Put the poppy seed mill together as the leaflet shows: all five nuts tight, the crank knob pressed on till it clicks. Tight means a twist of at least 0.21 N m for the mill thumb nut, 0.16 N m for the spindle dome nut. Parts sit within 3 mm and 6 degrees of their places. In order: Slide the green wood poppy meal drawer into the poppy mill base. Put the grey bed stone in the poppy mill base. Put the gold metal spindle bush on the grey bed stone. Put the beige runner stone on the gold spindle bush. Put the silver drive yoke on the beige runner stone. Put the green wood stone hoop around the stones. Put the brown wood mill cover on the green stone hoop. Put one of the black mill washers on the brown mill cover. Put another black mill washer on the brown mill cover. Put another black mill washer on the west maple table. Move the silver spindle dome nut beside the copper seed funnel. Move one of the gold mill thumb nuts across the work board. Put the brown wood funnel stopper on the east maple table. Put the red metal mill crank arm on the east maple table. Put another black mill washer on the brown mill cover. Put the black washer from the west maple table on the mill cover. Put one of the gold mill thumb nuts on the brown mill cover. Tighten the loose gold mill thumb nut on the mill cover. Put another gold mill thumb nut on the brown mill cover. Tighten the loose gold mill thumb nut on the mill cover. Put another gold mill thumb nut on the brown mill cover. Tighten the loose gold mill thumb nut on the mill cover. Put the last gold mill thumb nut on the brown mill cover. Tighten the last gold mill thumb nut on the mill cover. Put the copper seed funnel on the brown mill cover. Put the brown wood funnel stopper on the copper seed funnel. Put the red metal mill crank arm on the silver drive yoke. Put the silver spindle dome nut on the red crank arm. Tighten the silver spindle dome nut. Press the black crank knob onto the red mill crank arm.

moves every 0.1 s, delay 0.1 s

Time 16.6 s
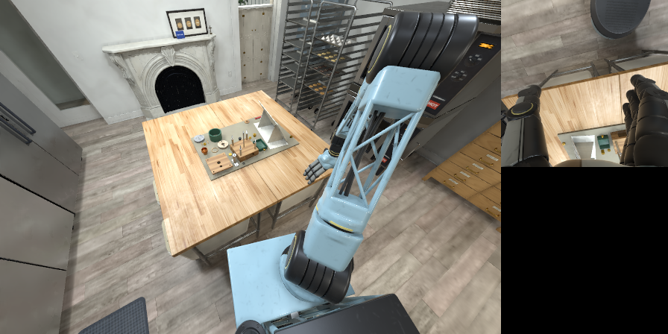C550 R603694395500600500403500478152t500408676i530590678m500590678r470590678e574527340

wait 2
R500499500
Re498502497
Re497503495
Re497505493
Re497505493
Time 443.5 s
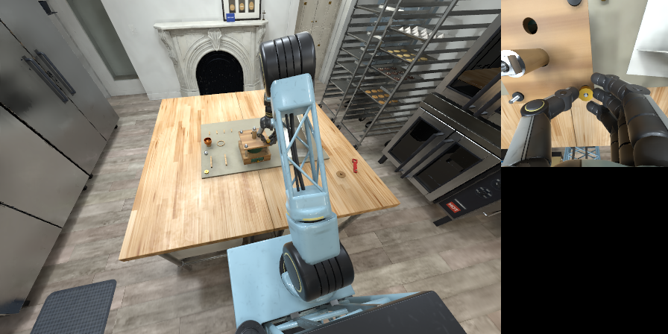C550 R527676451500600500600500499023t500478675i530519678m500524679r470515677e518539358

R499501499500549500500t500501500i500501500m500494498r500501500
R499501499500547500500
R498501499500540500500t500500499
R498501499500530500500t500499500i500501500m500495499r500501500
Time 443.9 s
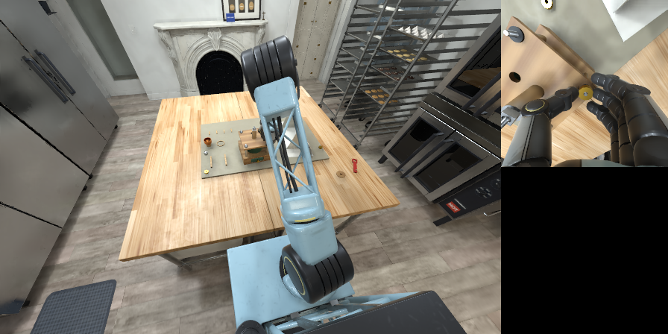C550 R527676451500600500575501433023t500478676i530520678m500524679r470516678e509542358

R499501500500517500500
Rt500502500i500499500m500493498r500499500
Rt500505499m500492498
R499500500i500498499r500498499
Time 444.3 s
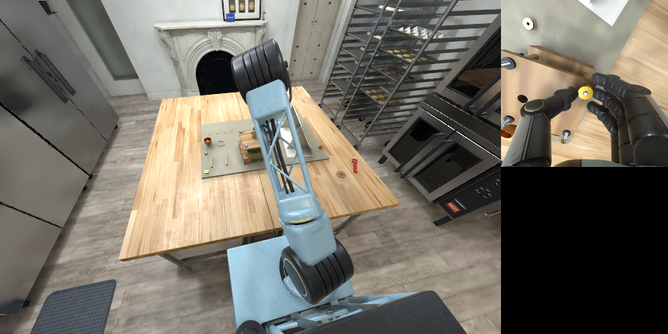C550 R527676451500600501552501414023t500477675i530521678m500524679r470516678e505543357

Rt500503499i500499500m500494499r500499500
R499500500500498500500t500500499i500501500m500498500r500501500
R499500500500497500500t500499500m500500499
R500500500500494500500t500498500i500502500m500501499r500502500
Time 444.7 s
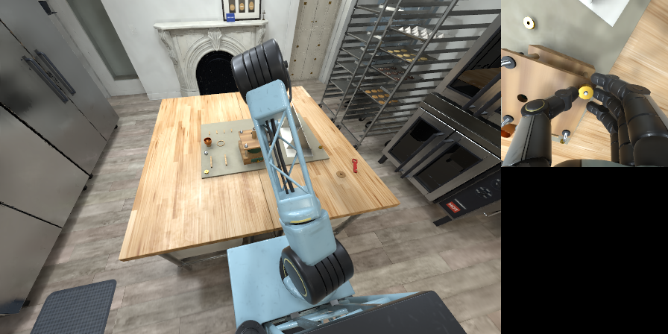C550 R527676450500600500553500415023t500478675i530520677m500524679r470515677e505543357

R500501500500490500500i500502500r500502500
R500500500500485500500t500498500i500502500m500501500r500502500
R501500500500479500500t500496500i500504500m500503500r500504500
R501500500500467500500t500493500i500507500m500506500r500509500
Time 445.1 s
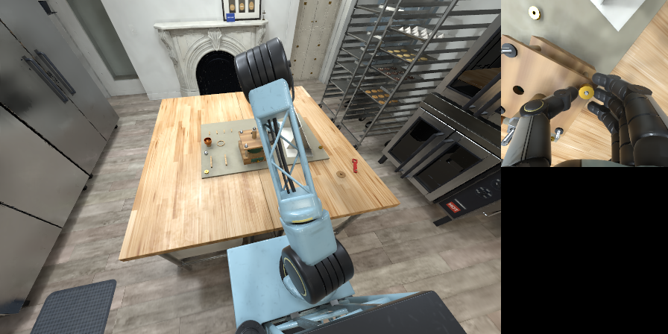C550 R527676450500600500567500426027t500476675i530522677m500526679r470518677e507542357

R500500500500456500500r500510501
R500499499500452500500m500501500
R501499499500451500500m500498500
R501500500500451500500
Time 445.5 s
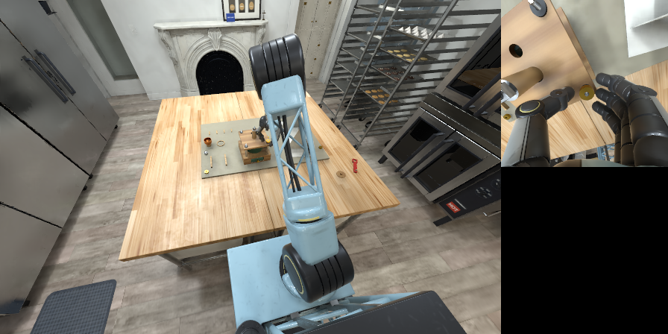C550 R527676450500600500598500481037t500470675i530528677m500531679r470527678e514540358

R500500500500452500500i500500501
R500500499500452500500
R500500499500451500500e526496501
R501500500500451501500
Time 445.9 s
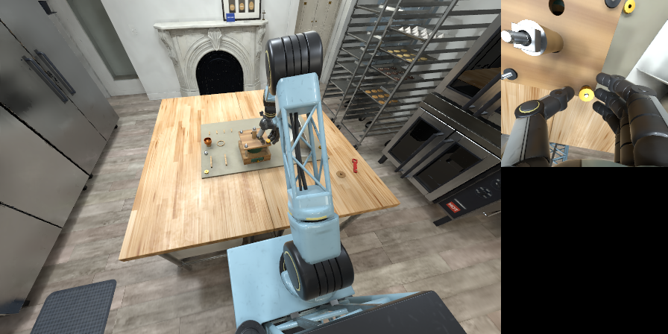C550 R527677450501600500586499551036t500469675i530529678m500529678r470528678e523538358

R501499500500451501500
R501499500500451500500
R500499499500452500500
R501500500500452500500
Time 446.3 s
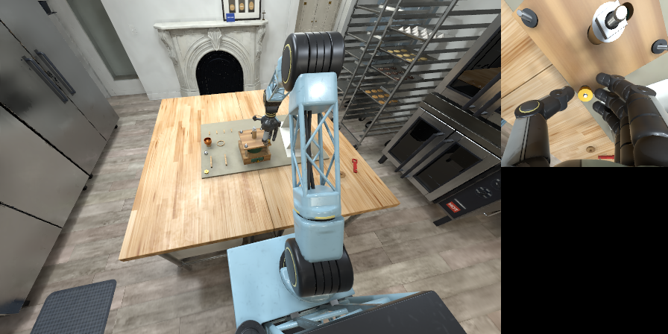C550 R527676450500600500530500595036t500469675i530528678m500529678r470528678e534537359

R501500500500451500500
R500500500500451500500
R500500500500452500500
R501500500500452501500
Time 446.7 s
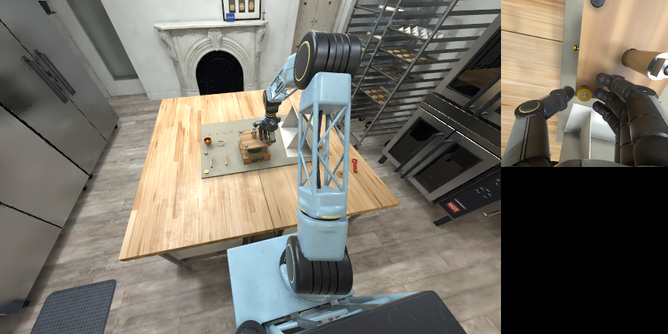C550 R527676450501600500460500592036t500469675i530528678m500529678r470528678e542538360

R501500500500451501500
R501500500500451500500
R500500500500451500500
R500500500500452500500
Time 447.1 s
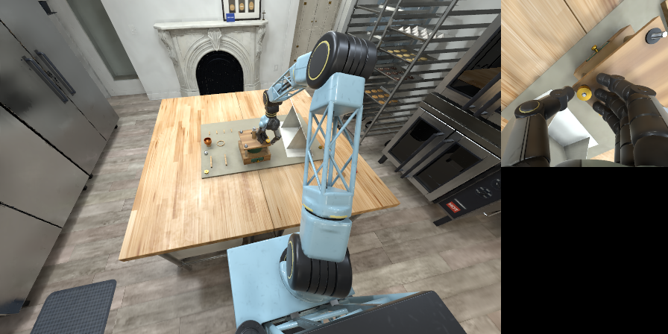C550 R527676450500600500409500542036t500469675i530528678m500529678r470528678e552539361

R501500500500452500500
R500500500500451500500
R500500500500451500500
R500500500500451500500
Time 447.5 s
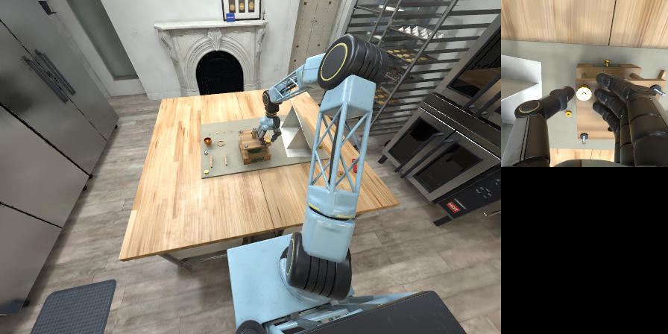C550 R527676450500600500404500471036t500469675i530528678m500529678r470528678e561542362

R500500501500452500500
R500500500500452500500e525512503
R500500500500455501500
R501500500500462501500
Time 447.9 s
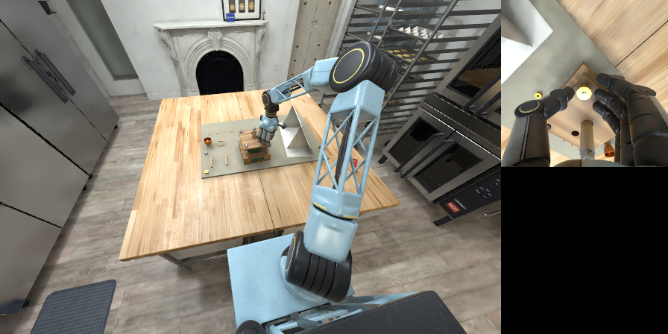C550 R527676450500600500447500415036t500469675i530528678m500529678r470528678e570545363

R500500500500474500500
hold
R500500500500498500500
hold
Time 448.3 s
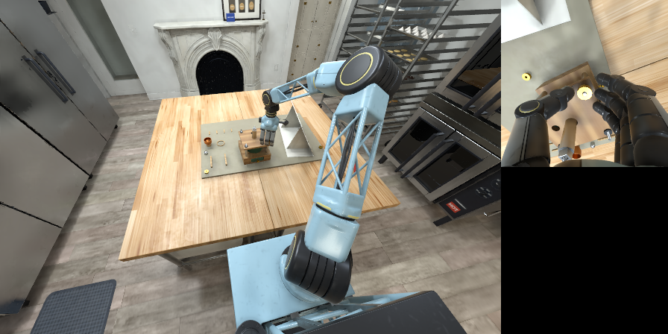C550 R527676451500600500476500403036t500469675i530528678m500529678r470528678e575548364

hold
Rt500503501i500496500m500495500r500496500
Rt500504501i500494500m500494500r500495500
R500500499500501500500i500494500m500494500r500495500
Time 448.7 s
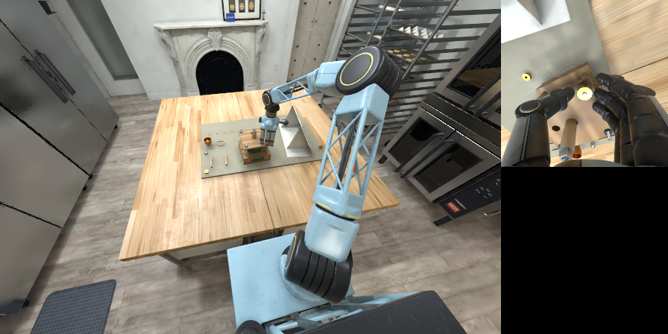C550 R527676451500600500475500403033t500470676i530527678m500526679r470526678e575548364

Rt500506500i500495500m500495500r500495500
R500500500500502500500t500503499i500498499m500498499r500499499
R500500500500504500500t500506498i500497499m500496499r500497499
R500500500500508500500t500509497i500496499m500494498r500496499
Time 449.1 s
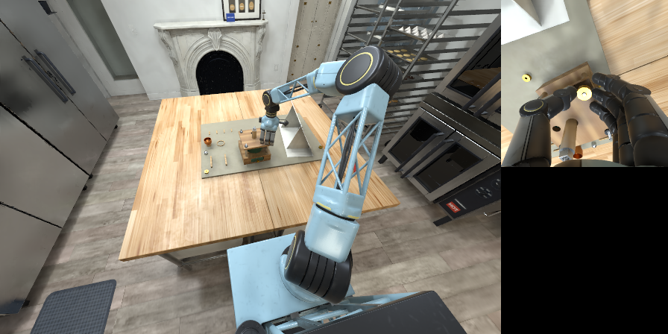C550 R527676450500600500473500404024t500475676i530521678m500522678r470522678e575548364

R500499500500512500500t500511497i500495499m500493498r500495499
R500499500500519500500t500510497r500496499
R499499500500527500500t500510497i500496499m500491498r500496499
R499499499500536500500t500509497i500498499
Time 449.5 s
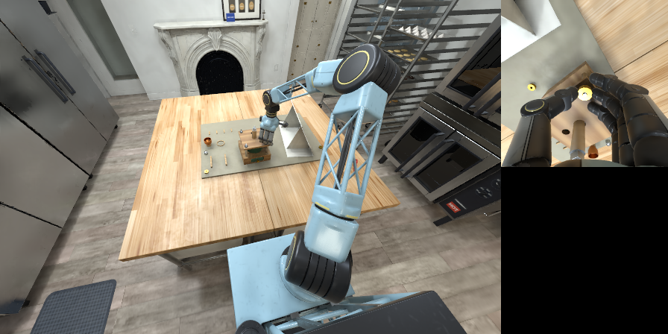C550 R527676450500600500452500412021t500477675i530516677m500522678r470517677e573547363

R499500499500544500500t500506498i500499500m500493498r500500501
R499500499500547500500t500505498i500501500m500494498
R499499499500548499500t500503499i500502501m500495499r500503501
R499500499500548499500t500503499i500503501
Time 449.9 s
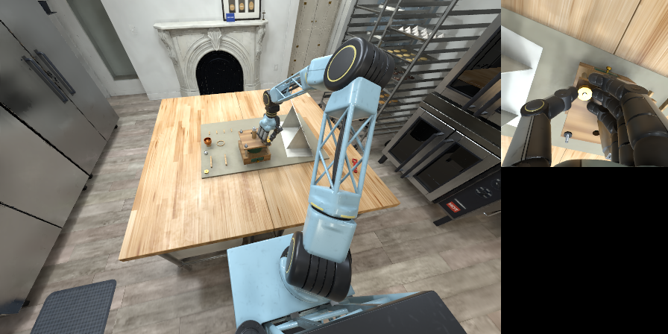C550 R527676450500600500409500458022t500477676i530515677m500522679r470516677e565543362

R499500499500548500500t500503499m500496499
R499500499500548500500
R499500499500548500500m500496499
R499500500500548500500t500505499m500495499
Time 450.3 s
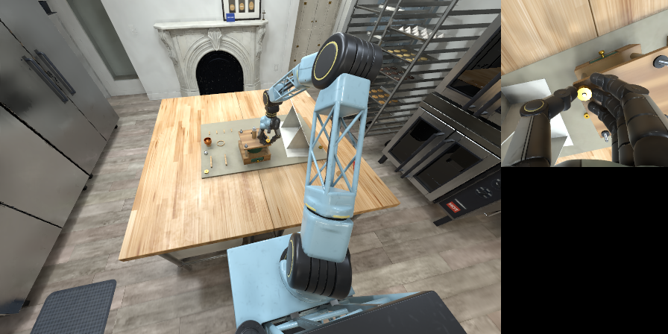C550 R527676450500600500404500528022t500476676i530518677m500522679r470518678e555540361

R499500499499549500500i500499500
R499500499499549500500
R499500499500550500500m500495498
R498500499500550500500t500504499i500501500
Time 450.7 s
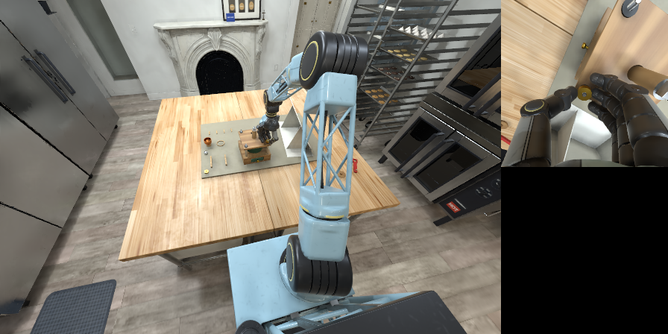C550 R527676450500600500447500585022t500476676i530517677m500522679r470518678e546538360

R498500499500550500500t500503499m500496498r500501500e480499499
R498500500500550500500t500502499m500496499
R499500500500550500500
R498500500499550500500m500494498
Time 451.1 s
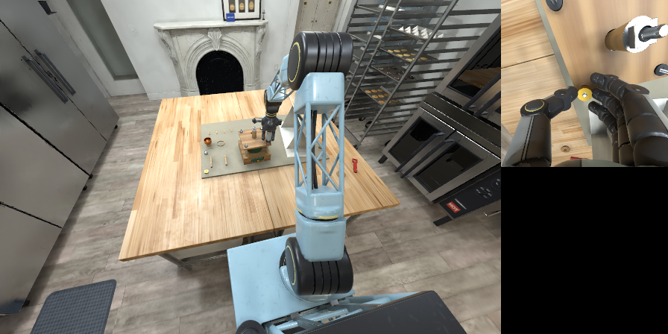C550 R527676450500600500518500598023t500476676i530518677m500523679r470519678e538537359

R498501500499550500500t500504499i500499500m500493498r500499500
R499501500500550500500t500505499
R500500499500550499500m500492498
R500500498500550499500m500493498
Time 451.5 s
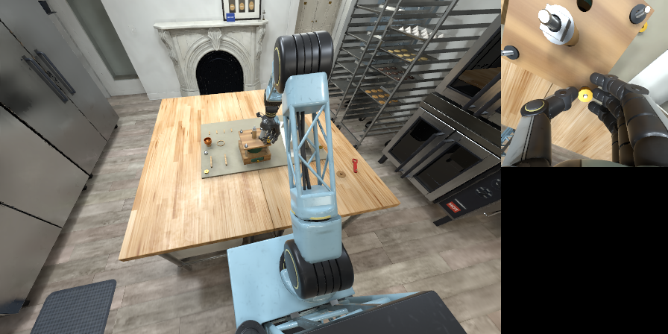C550 R527676451500600500580500560023t500477676i530517677m500523679r470518678e528538359

R500501498499550500500t500502499m500493498
R500501498499550500500t500501499i500501500m500494498r500501500
R499501498500550500500t500500499
R498501498500550500500i500502500
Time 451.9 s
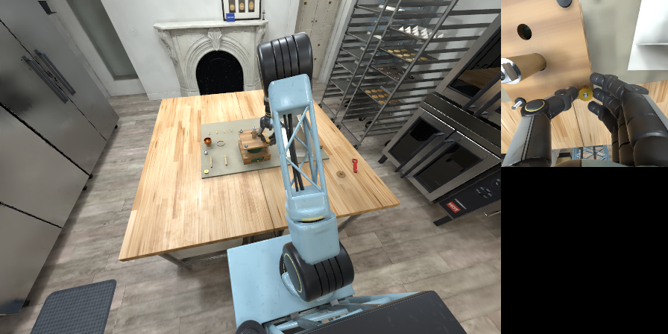C550 R527676451500600500599500490024t500477676i530518677m500524679r470519678e518539358

R499501499500549500500t500501500i500501500m500492498
R499501500499546500500t500504499i500498499m500490497r500498499
R499501500499540500500t500508498i500497499m500491498r500497499
R499501500500531500500i500497499
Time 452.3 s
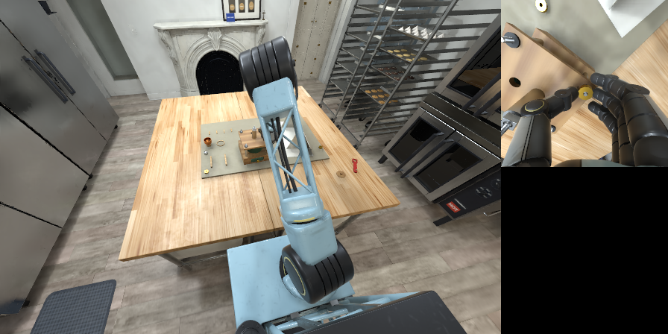C550 R527676450500600500570500428022t500478675i530518677m500523679r470518677e509542358

R498500500500517500500
R499500499t500505498m500492498
R499501499t500503499i500501501r500501501
Rt500502500m500493498
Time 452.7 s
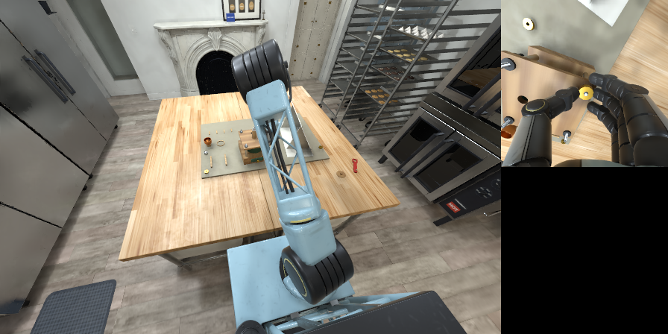C550 R527676451500600500552500415022t500479675i530516677m500524679r470517677e505543358

Rt500501500m500495499
R499501499500498500500t500501500i500499500m500499500r500499500
R498501499500496500500t500500499i500499499m500501500r500499499
R499501498500494500500i500500499r500500499
R500500498500490500500t500499499i500501499m500501499r500501499
